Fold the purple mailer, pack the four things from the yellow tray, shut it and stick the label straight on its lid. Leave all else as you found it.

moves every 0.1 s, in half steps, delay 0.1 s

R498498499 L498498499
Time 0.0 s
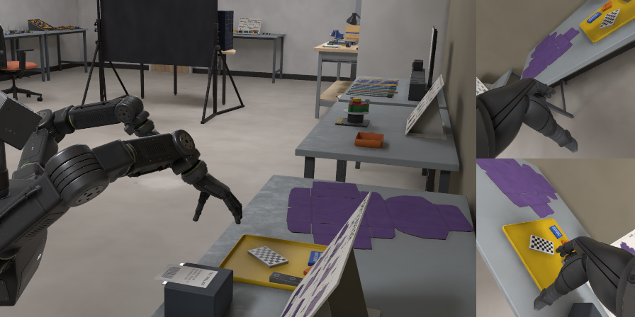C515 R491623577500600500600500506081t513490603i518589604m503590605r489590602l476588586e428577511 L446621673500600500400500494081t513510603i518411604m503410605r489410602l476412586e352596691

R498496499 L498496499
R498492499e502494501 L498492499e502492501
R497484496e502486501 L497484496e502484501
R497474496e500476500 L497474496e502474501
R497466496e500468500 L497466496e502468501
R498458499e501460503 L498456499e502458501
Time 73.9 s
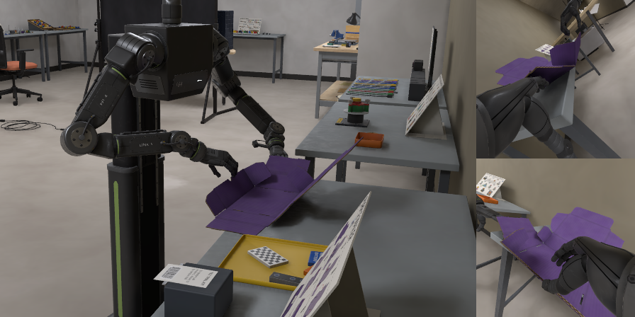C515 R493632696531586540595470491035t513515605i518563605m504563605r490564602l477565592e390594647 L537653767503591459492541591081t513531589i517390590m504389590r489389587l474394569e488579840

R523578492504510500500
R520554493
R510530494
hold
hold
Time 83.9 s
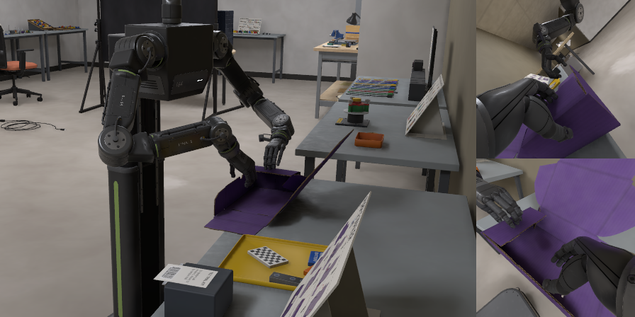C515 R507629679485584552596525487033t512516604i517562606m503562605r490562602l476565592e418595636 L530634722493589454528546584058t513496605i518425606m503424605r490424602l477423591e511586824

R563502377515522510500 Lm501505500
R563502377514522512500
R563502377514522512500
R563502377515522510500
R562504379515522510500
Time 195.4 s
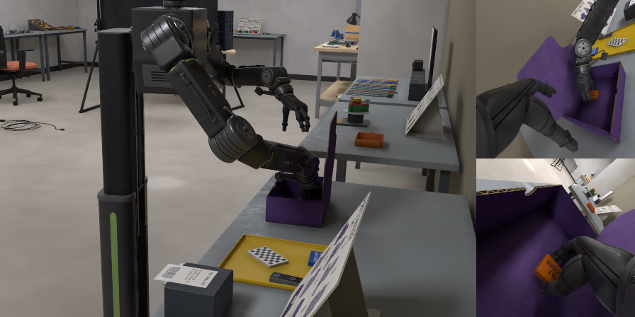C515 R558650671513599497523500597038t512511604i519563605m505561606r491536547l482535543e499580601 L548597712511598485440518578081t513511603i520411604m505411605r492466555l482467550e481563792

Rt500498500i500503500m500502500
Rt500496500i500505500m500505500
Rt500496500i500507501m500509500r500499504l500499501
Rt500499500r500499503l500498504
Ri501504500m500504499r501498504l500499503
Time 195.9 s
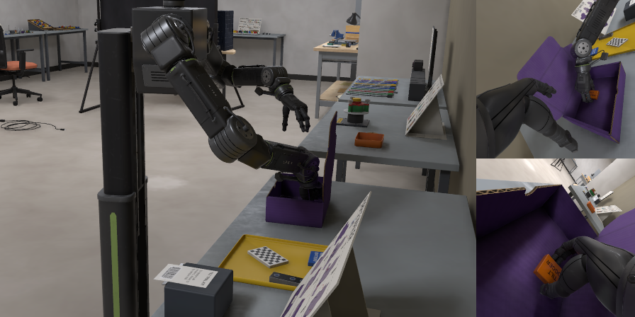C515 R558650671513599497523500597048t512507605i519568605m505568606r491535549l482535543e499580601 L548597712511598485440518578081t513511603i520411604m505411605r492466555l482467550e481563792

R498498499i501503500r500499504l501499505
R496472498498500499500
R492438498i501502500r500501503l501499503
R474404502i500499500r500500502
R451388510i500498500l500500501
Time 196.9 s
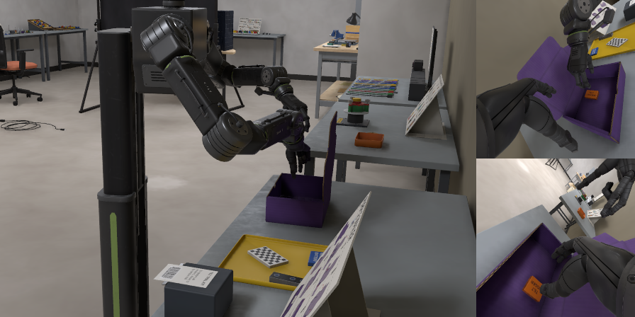C515 R546619672513599498530498596049t512508605i520570606m505570605r492534555l482533550e496575588 L548597712511598485440518578081t513511603i520411604m505411605r492466555l482467550e481563792

R486410426518544501500
R483426402518546501500
R482440383518544501500
R480456370518542501500
R480466363516538500500
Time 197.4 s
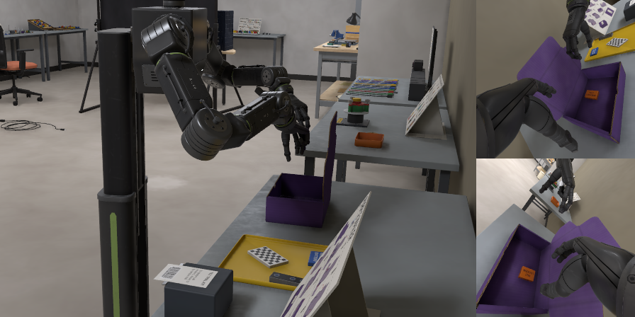C515 R543602655514599507558486580049t512508605i520570606m505570605r492534555l482533550e484571573 L548597712511598485440518578081t513511603i520411604m505411605r492466555l482467550e481563792

R479478360513534501500
R479486360511532501500
R485492396509522500500
R490494440504514500500
R495498479
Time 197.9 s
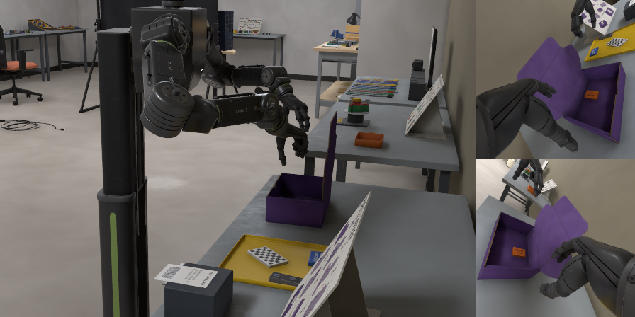C515 R539598629516598513574480564049t512508605i520570606m505570605r492534555l482533550e465553555 L548597712511598485440518578081t513511603i520411604m505411605r492466555l482467550e481563792

hold
hold
hold
hold
hold
R496500498 L497498501
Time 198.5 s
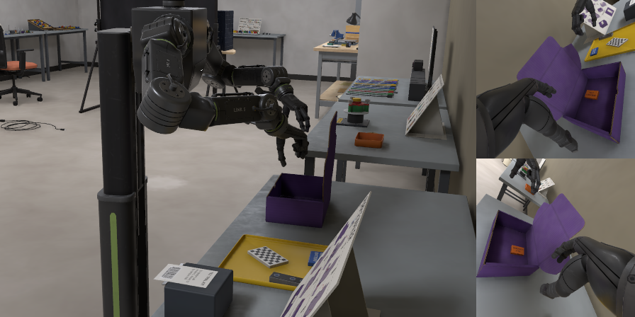C515 R539598627516598512575480562049t512508605i520570606m505570605r492534555l482533550e463551554 L548597712511598485440518578081t513511603i520411604m505411605r492466555l482467550e481563792

R496500498 L496498503
hold
hold
hold
R493502459497496501500t500502500i500499500m500499500
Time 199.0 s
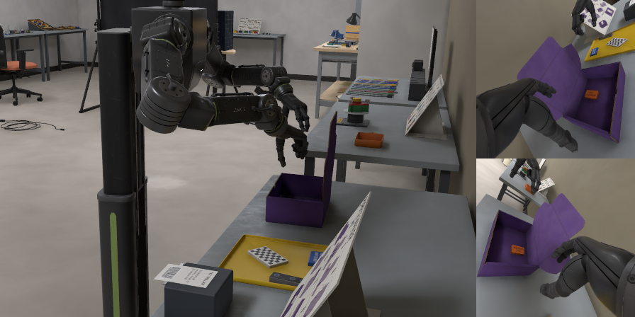C515 R539599627516598513575480562049t512508605i520570606m505570605r492534555l482533550e463551554 L548597712511598485440518578081t513511603i520411604m505411605r492466555l482467550e480563792

R486504417496490500500
R483504381493488501500t501508500i499496500m500496500r500500499l500500499
R484504372493488501500t500503500i500496500r500500501l501500500
R485508370493488501500t500506500m500497500r500500499l500500499
R485512373493488501500t500499500i500499500r500500501l500500501
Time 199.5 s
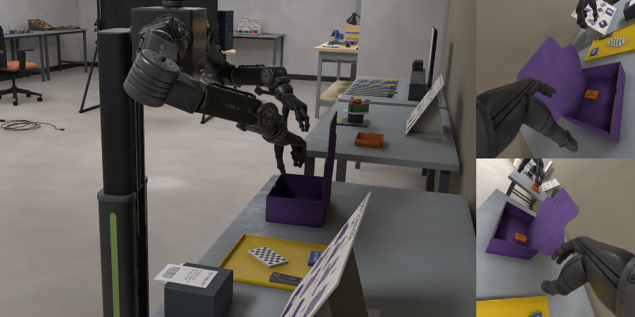C515 R537600608514598510571483568041t513513605i520566606m505567605r492534555l482533550e458536549 L548597712511598485440518578081t513511603i520411604m505411605r492466555l482467550e480563792

R485516373491486500500
R485520375491484500500
R484528377491482500500
R483536381491482500500
R483548386488480500500
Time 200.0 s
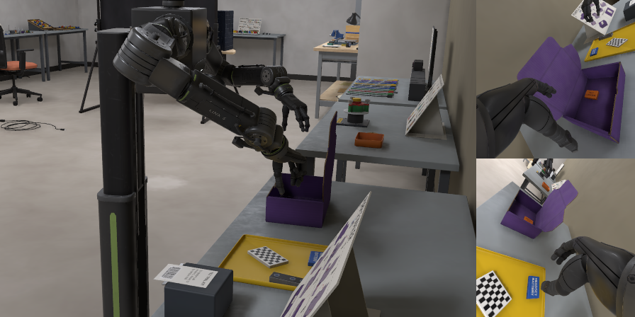C515 R534604581513599506563487577041t513513605i520566606m505566605r492534556l482533550e453525548 L548597712511598485440518578081t513511603i520411604m505411605r492466555l482467550e480563792

R485558391487478499500
R487574404486476501500
R487588415484476500500
R489604437484474500500
R492608457484476500500
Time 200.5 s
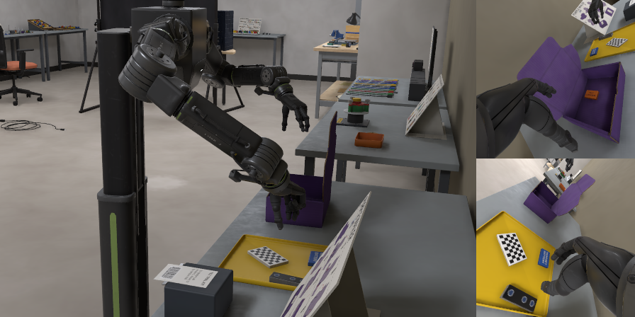C515 R531619560513599499550494587041t513512605i520566606m505566605r492534556l482533550e456533549 L548597712511598485440518578081t513511603i520411604m505411605r492466555l482467550e480563792

R494580478487482502500
R497544494
hold
hold
hold
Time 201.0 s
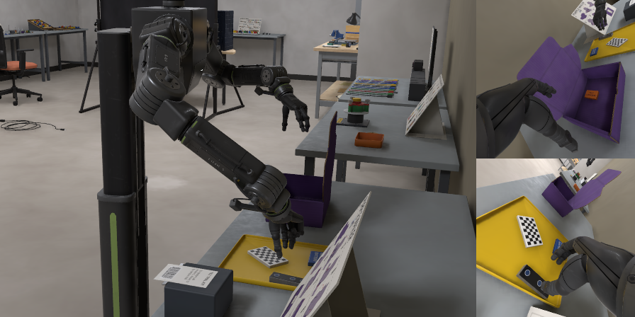C515 R530632555513599495541500591041t513512605i520566606m505566605r492534556l482533550e460546552 L548597712511598485440518578081t513511603i520411604m505411605r492466555l482467550e480563792

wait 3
R501498503 L499500502
hold
L499500502
L499500502
hold
hold
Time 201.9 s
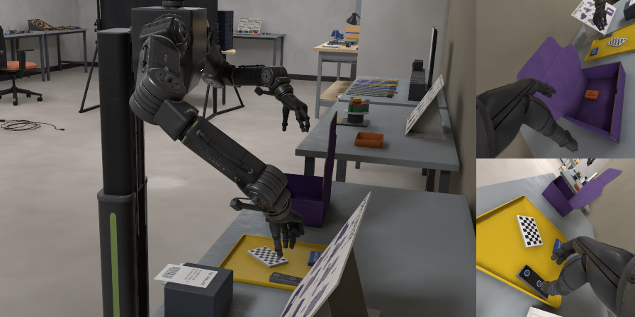C515 R531632555513599494541500591041t513512605i520566606m505566605r492534556l482533550e460546552 L548597712511598485440518578081t513511603i520411604m505411605r492466555l482467550e481563792

R495532504t500501500i500499500
R493566508t500506499i500497499m500497499r500500499l500500499e520544518
R492586507500498500500t500502500i500498500m500498500
R495580504t500504500i500497500m500498500
R496564503t500510499i500494500m500495500r500500498l501500498
R496546503t500502500i500499500m500499500r500500501l501500500
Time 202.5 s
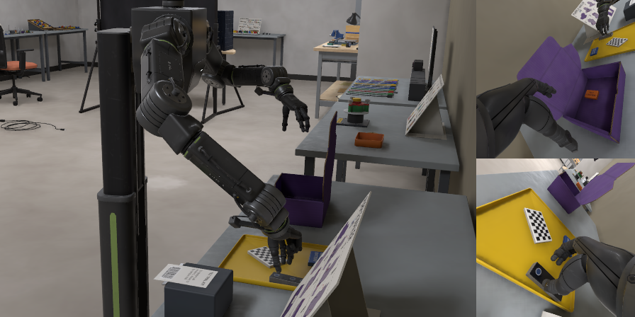C515 R530643556513599495540500591036t513516604i520564605m505564605r492534555l482533550e464554556 L548597712511598485440518578081t513511603i520411604m505411605r492466555l482467550e481563792

R496526503t500497500i500501500r500500501
Rl500500501
hold
Rt500499500
Ri500502500
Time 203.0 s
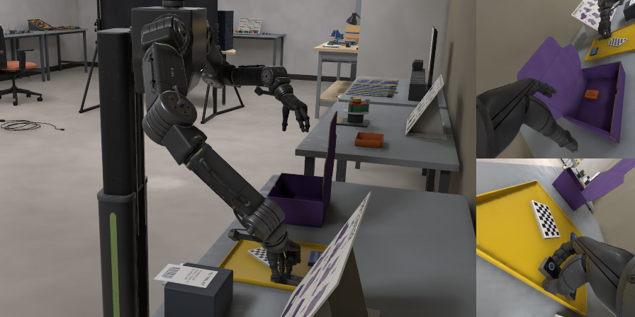C515 R530650556513599495540500592034t513516604i520562605m505563605r492534555l482533550e466559558 L548597712511598485440518578081t513511603i520411604m505411605r492466555l482467550e481563792

hold
Rt500505500i500496500m500496500
hold
Rm500496500
Rt500504500i500496500m500496500
Rt500504500i500496500m500496500
Rt500499500i500495500m500498500
Rt500501500i500499500m501500500
Rt500508498i500497499m500497499r500500499
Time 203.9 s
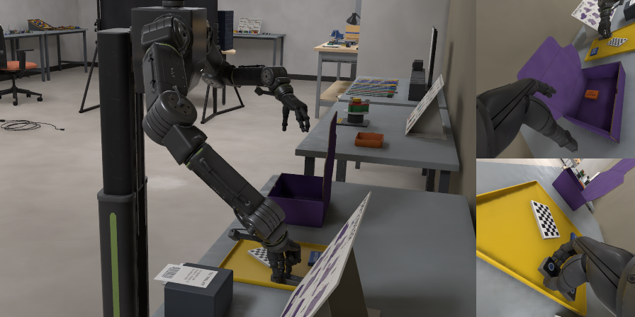C515 R530649557513599495540500592026t513520605i520559606m505558605r492534555l482533550e466559558 L548597712511598485440518578081t513511603i520411604m505411605r492466555l482467550e481563792

Rt501516496i500495498m500494498r500500498l500500498
Rt502519495i499491498m499492497r500500497l501500498
R498482499m500491497
R498450499r500500498l501500498
R498414499i499491498r500500498
R497388501501502498500r500500498l500500498
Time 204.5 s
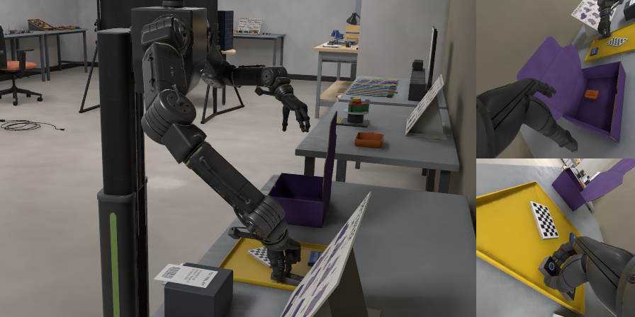C515 R530647556513599494540500592023t513522604i520558605m506558605r492533553l483533548e464557557 L548597712511598485440518578081t513511603i520411604m505411605r492466555l482467550e481563792

R498376508504506497500
R498372515508512498500t501517495r500500498l500500498
R501376530512518500500
R506384551516524500500
R508398573516526500500r500501498l500501499
